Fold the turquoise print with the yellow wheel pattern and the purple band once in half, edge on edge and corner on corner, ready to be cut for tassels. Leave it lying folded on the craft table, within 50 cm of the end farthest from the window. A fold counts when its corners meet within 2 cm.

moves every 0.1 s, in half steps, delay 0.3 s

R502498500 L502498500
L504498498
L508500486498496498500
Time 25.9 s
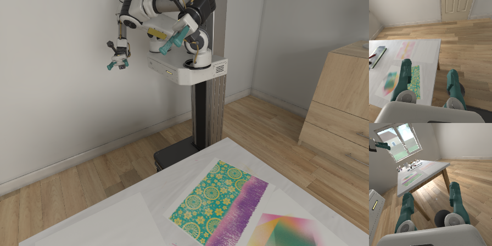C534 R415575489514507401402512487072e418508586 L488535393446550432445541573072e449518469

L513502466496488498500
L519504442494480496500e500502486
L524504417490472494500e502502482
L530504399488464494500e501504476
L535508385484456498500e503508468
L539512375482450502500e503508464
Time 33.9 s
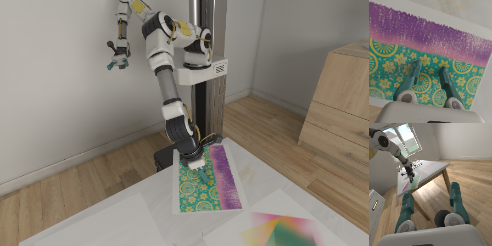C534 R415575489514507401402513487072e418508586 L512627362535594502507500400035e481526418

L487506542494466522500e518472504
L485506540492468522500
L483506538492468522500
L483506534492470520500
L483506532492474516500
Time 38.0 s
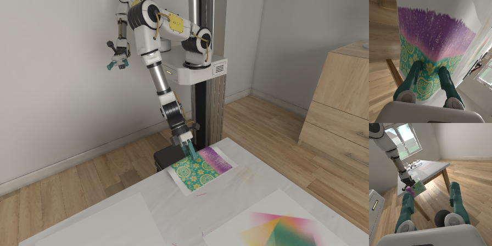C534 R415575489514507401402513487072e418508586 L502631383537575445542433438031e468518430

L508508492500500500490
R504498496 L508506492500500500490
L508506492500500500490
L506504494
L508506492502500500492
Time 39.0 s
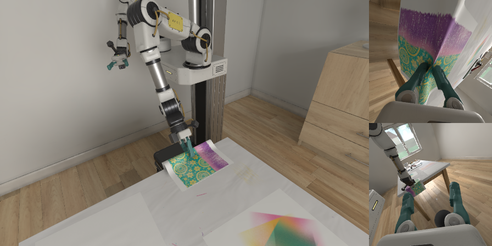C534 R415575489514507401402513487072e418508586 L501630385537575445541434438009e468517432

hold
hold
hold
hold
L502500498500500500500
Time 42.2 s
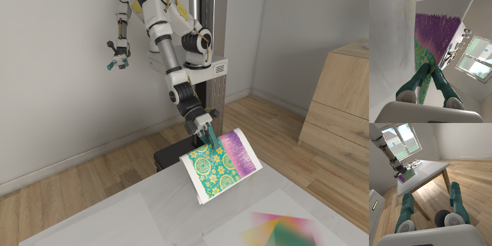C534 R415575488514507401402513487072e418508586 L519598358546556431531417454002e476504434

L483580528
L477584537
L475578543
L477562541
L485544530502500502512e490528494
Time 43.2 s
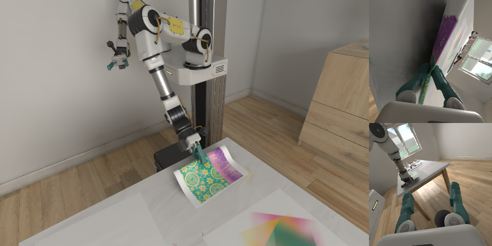C534 R415575489514507401402513487072e418508586 L512624369546558432532418452002e469522428

L508502492543500527523
L508502490543500527500
L506504492545500529518
L508504490543500529500
L510504490541500527500
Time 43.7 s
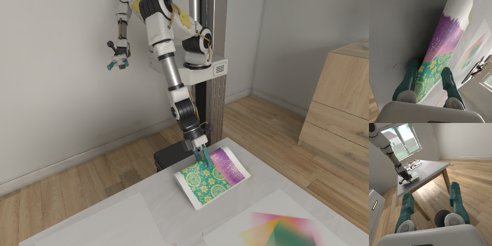C534 R415575488514507401402513487072e418508586 L513623366532582453546443432054e480512425

L510504492537500525500
L506500496532500521500
L502486500522500516500
L498470506512504508500e500494502
L498452508504522490500e476478523
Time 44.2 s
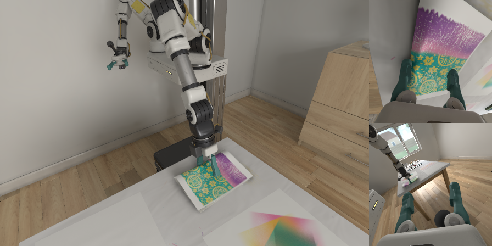C534 R415575488514507401402513487072e418508586 L515625364510598485555482419072e489515419

L498446510497542474500
L498456510495552464500
L498474508493554462500
L498488506493556462500
L498494506493556462500
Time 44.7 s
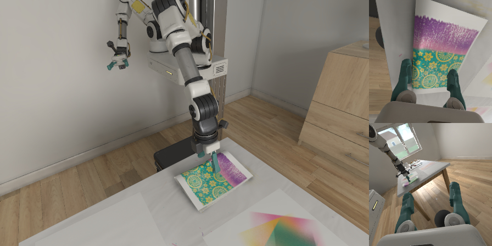C534 R415575488514507401402513487072e418508586 L515617365511599495543491410072e488512421

L500496506493556462500
L498498508493556462500
L498498506493556462500
L496498506493554462500
L496496506493554462500
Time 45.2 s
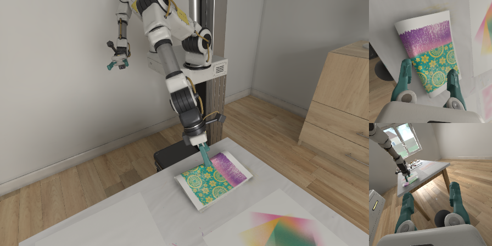C534 R415575488514507401402513487072e418508586 L514614366535591479493480402072e476511429

L496496506493556462500
L496496506493556462500
L496498506493554464500
L496498504493544470500
L496498504496532478500
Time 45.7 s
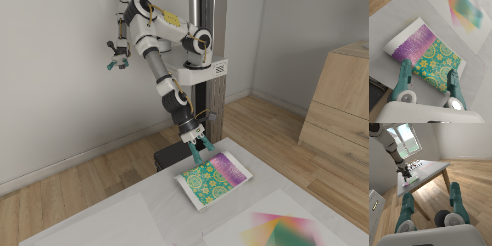C534 R415575488514507401402513487072e418508586 L513613367546576454442487419072e461518438

L498498502498518488500
hold
hold
hold
hold
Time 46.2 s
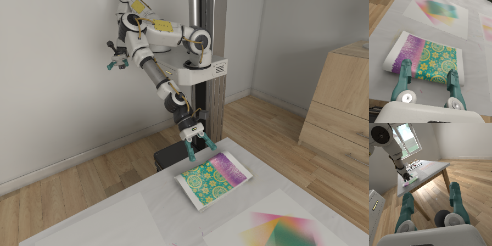C534 R415575489514507401402513487072e418508586 L512613368544563436417500444072e452529447

hold
L502500502
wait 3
L494520502e496516498
L488540504e494536496
L490552502500502500500e492548496
L496550502
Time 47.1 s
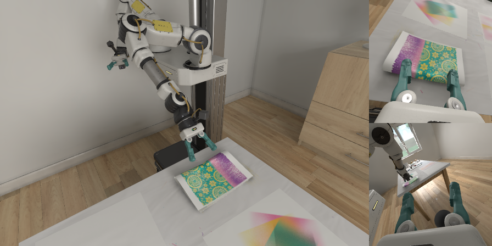C534 R415575489514507401402513487072e418508586 L512613368543563436417500444072e451529447

L502542502
L502534502
L502524500
L500514500
hold
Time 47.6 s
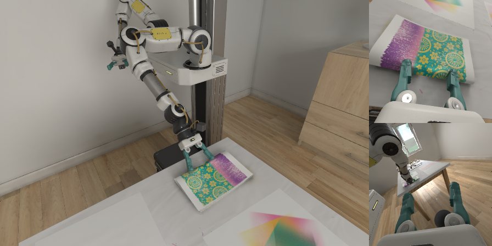C534 R415575489514507401402513487072e418508586 L510625369543563436417501445072e450539447

hold
hold
hold
hold
hold
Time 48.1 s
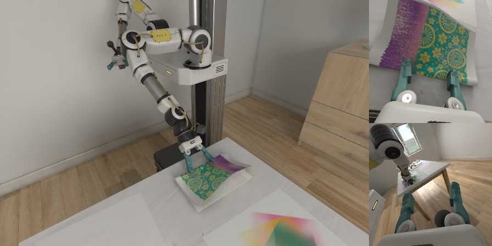C534 R415575489514507401402513487072e418508586 L510627369543563435417500445072e450543446

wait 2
L500490500
L498472500
L484460494500502502500
L464464491500506502500
L454486485
L456510479
L472532483
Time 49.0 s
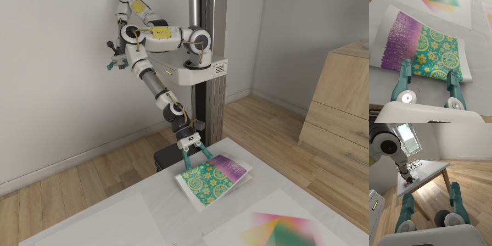C534 R415575488514507401402513487072e418508586 L508622368542563435416500446072e450538447

L488540492
L500530500
hold
L502488502
L506470504
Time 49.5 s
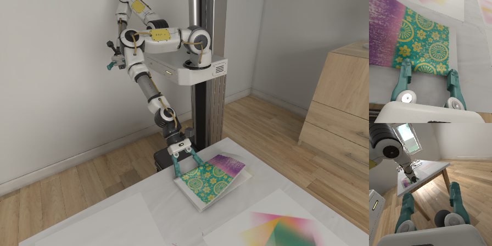C534 R415575488514507401402513487072e418508586 L500627364541564435415500447072e449542449

L526456515
L549460529
L571474540
L577492544e513480476
L571510542e511502474
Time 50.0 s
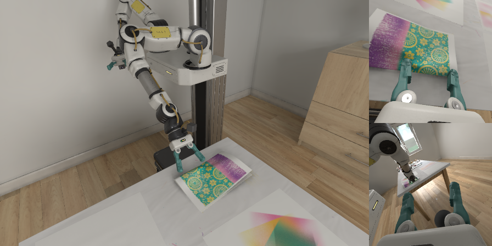C534 R415575488514507401402513487072e418508586 L503621367541564434415500447072e449538449

L557526533e507524476
L534538519e502542484
L514540508e500542490
L502530502e498528496
L500516502e498514500
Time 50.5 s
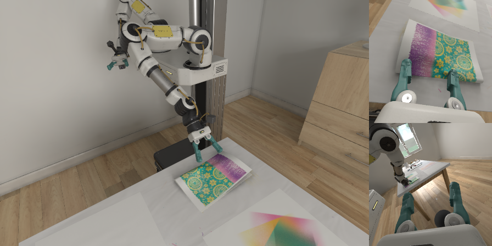C534 R415575489514507401402513487072e418508586 L519623376541564434415500447072e451536445

Le500506500
L500508502502500502500
L500508500
hold
hold
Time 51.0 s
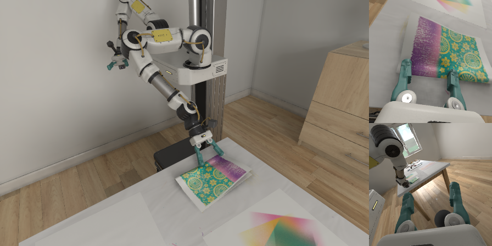C534 R415575489514507401402513487072e418508586 L520627377541563434415500447072e451542444

hold
L500484500
L500460500
L496428498
L486410498
L474406499
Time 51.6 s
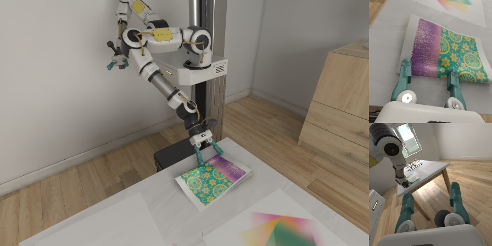C534 R415575489514507401402513487072e418508586 L519625377541564435415500447072e451540443

L464410497
L466428495
L474446497
L486470498
hold
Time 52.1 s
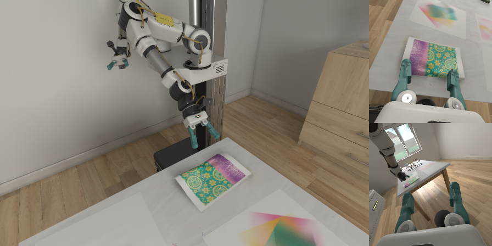C534 R415575489514507401402513487072e418508586 L513604376540564435415500447072e453520451

hold
hold
L502500500
hold
hold
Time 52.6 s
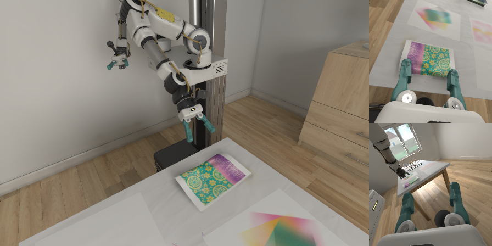C534 R415575489514507401402513487072e418508586 L511599375541564435415500447072e454514456

hold
hold
hold
hold
hold
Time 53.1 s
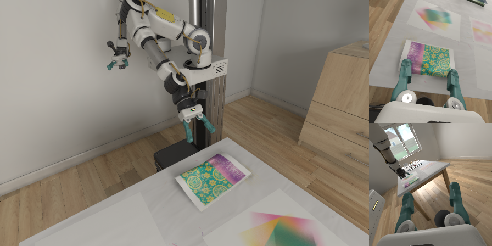C534 R415575489514507401402513487072e418508586 L511599375541564435415500447072e454514456

done
